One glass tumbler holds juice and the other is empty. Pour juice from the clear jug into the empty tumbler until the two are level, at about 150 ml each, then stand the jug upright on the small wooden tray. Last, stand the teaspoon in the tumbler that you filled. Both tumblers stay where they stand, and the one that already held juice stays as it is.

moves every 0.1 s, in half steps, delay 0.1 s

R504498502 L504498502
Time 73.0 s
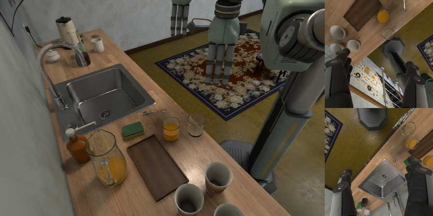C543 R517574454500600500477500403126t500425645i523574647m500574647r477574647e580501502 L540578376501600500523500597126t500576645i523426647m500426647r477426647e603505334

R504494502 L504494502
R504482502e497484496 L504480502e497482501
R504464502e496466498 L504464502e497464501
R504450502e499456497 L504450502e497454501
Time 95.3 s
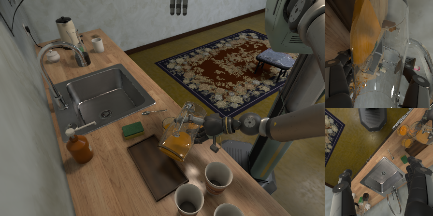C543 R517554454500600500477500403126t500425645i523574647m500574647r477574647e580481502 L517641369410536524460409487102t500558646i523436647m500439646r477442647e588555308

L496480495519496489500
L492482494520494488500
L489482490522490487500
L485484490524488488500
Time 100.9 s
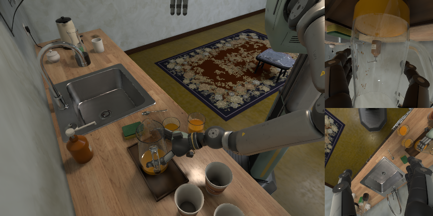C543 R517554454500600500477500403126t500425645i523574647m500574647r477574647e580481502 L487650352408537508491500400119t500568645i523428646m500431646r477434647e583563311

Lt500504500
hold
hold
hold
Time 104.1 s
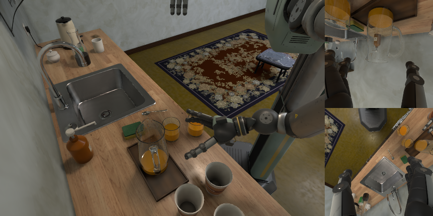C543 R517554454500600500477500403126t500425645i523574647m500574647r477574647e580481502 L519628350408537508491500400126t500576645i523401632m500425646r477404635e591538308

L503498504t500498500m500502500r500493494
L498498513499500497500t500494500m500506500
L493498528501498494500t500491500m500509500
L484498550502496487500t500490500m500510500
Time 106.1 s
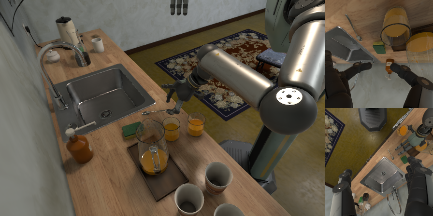C543 R517554454500600500477500403126t500425645i523574647m500574647r477574647e580481502 L500637398439579504505509401037t500533631i523398629m500478631r477399631e561572324

L471548579504492462500t500494500e407490594
L474552572503492463500t500493501e422482586
L477556567505492464500t500497499i500500501m500504498e434478585
L477562562506492462500t500500499m500500499e443480585
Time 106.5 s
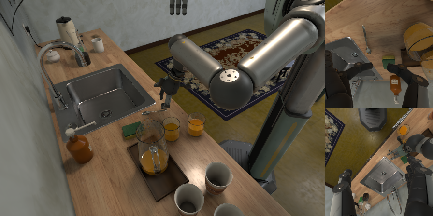C543 R517554455500600500477500403126t500425645i523574647m500574647r477574647e580481502 L493648416464593503514509401028t500525629i523398629m500480631r477399631e540572344

L476564555505492464500t500498500m500499500e452488586
L479560545505492469500t500498499i500501501m500502499r500499499e466506579
L485550535504494475500t500499501i500500499m500499501r500498498e480518566
L493536523504496484500t500498500i500499499e489520548
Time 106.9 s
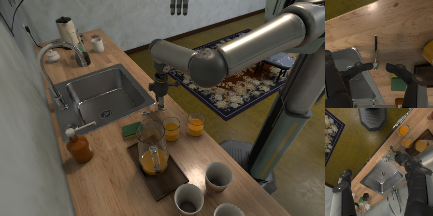C543 R517554454500600500477500403126t500425645i523574647m500574647r477574647e580481502 L488662427489599505522507403025t500523629i523398630m500481630r477399631e529570362

L500520513503498490500i500499499r500497497e494512529
L503506504t500499500
hold
hold
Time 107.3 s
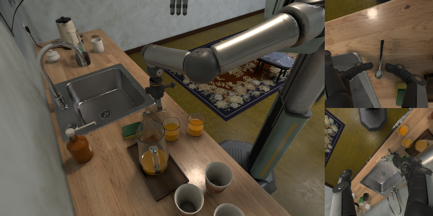C543 R517554454500600500477500403126t500425645i523574647m500574647r477574647e580481502 L487668431498600507525507403024t500522629i523397629m500480631r477400631e528573369

Lr500496497
hold
Lr500498498
L502498501
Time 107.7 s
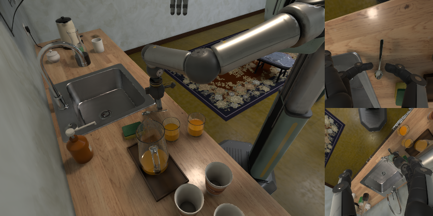C543 R517554454500600500477500403126t500425645i523574647m500574647r477574647e580481502 L487668430498600507524507403024t500522629i523397629m500480631r477398630e528573369

L502498501
L502498501
hold
hold
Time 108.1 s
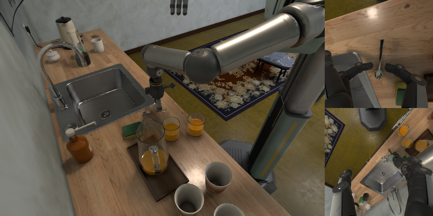C543 R517554454500600500477500403126t500425645i523574647m500574647r477574647e580481502 L487668430498600507525507403024t500522629i523397629m500480631r477397629e528573369

L504506502
L506514501
L507522499500498500500
L507526499
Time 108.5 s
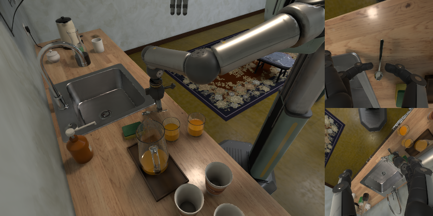C543 R517554454500600500477500403126t500425645i523574647m500574647r477574647e580481502 L487670430498600507525507403024t500522629i523397629m500480631r477397629e528574369

L507530499
L507530499
L505524503
L504518502
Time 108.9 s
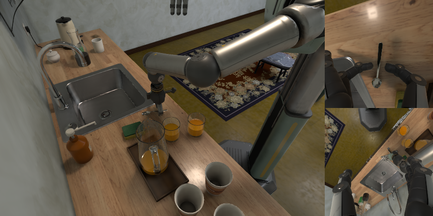C543 R517554454500600500477500403126t500425645i523574647m500574647r477574647e580481502 L488677430498600507525507404024t500522629i523397629m500480631r477397629e529577370

L502510501
L502506501
hold
hold
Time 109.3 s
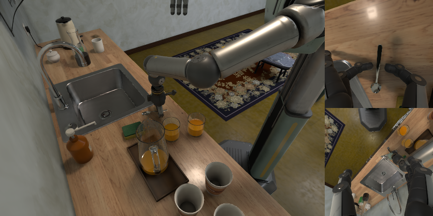C543 R517554454500600500477500403126t500425645i523574647m500574647r477574647e580481502 L488679430498600507525507404023t500521628i523397629m500480631r477397629e529578371

L503502504500498500500t500501502
hold
hold
Lt500500502m500502500
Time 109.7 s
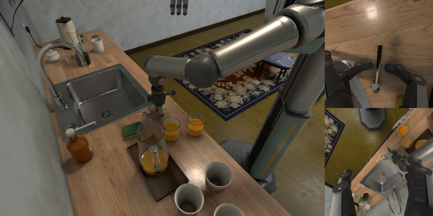C543 R517554454500600500477500403126t500425645i523574647m500574647r477574647e580481502 L488679430498600506526507404023t500521628i523397629m500480631r477397629e529578371

Lt500496501m500505500
Lm500505500
Lt500496501m500505500
Lt500497501m500505500
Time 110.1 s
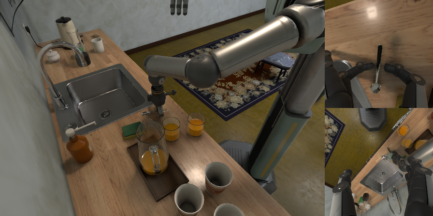C543 R517554454500600500477500403126t500425645i523574647m500574647r477574647e580481502 L488679430498600506526507404016t500519628i523397629m500484631r477397629e529578371

Lm500505500
Lt500498501m500505500
Lt500497501m500505500
Lt500497501m500505500
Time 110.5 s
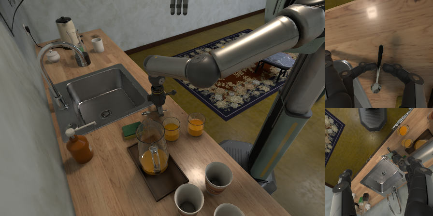C543 R517554454500600500477500403126t500425645i523574647m500574647r477574647e580481502 L488679430498600506526507404010t500516628i523397629m500489631r477397629e529578371

Lt500496501m500505500
hold
Lt500499499i500502502m500505497r500502501
Lt500496497i500506505m500510493r500506505
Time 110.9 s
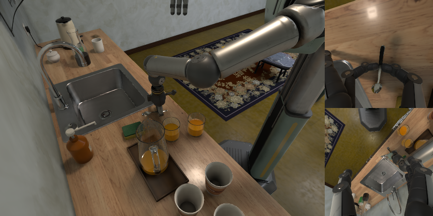C543 R517554454500600500477500403126t500425645i523574647m500574647r477574647e580481502 L488679430498600507526507404003t500514628i523397629m500493631r477397629e529578371

Lt500493495m500514489r500506505
L502502501i500506505m500513491r500506505
Lt500492496i500506505m500513492r500506505
Lt500492497i500506505m500513493r500507505
